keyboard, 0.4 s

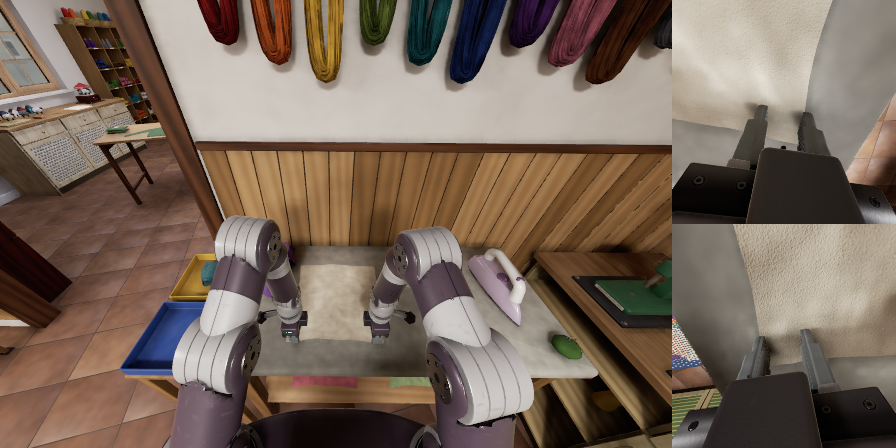R 136 753 352, 0 100 0, 0 0 100, 36. L -129 753 353, 0 100 1, 0 1 -100, 35. Base. Camera 1626, 0 63 78, 100 -1 0

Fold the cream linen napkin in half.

R> d1 x8 L> x8
